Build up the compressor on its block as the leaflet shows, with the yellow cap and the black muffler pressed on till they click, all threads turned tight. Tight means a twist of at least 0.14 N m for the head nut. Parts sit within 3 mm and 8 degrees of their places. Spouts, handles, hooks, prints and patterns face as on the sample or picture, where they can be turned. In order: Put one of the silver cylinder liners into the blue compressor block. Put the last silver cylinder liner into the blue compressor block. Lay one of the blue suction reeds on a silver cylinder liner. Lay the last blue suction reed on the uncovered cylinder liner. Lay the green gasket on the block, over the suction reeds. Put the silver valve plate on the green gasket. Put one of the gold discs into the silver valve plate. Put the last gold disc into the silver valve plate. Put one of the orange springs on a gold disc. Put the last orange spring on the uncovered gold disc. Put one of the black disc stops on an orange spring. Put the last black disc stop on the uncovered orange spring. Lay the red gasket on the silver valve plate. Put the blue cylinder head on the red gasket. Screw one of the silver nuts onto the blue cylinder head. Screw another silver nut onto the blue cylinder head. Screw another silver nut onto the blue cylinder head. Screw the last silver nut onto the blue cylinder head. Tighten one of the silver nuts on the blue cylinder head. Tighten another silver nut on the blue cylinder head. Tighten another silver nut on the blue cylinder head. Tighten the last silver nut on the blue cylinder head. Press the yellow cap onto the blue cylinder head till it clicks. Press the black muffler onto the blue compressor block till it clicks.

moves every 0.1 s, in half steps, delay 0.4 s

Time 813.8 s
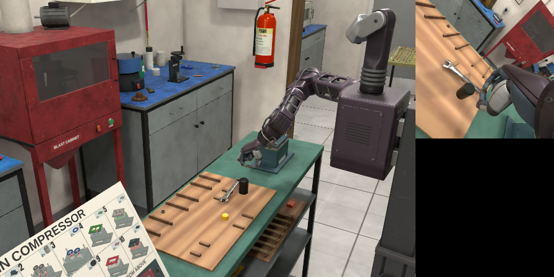C523 R537668583500600499409501541003t514527590i516549592m505538554r491535549l482534544e594602625

R564474594500536500500e601484513
R564476592502536500500e597488508
R564474592502536500500e596488502
R564474592500536498500
R566476592500536498500i500495498r500501499l500501499
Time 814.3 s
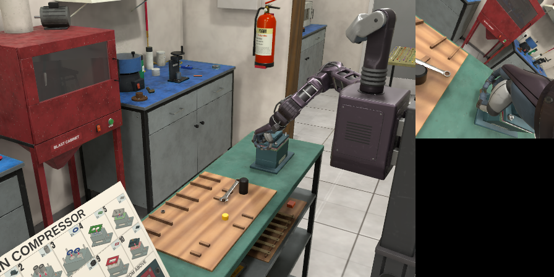C523 R554662610500600499428501569003t514527590i516549592m505538554r491535549l482534544e622597634

R566482592502536500500
R566494594502536500500
R560506588502534500500
R553518579500532498500
R540528557500524498500
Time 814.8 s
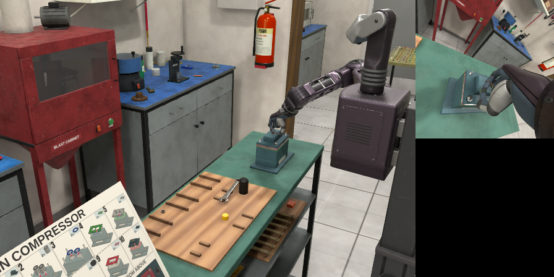C523 R570656634500600499453501588003t515527591i515549592m505538554r491535548l482535544e645596632

R520534529
R507530508502504500500
hold
hold
hold
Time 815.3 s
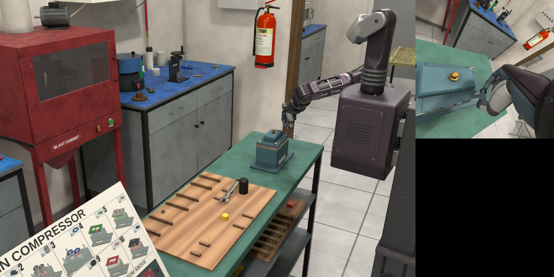C523 R582661651500600498474502597003t515527591i515549592m505538554r491535548l482535543e654599630

hold
hold
R498498496
R496498496
hold
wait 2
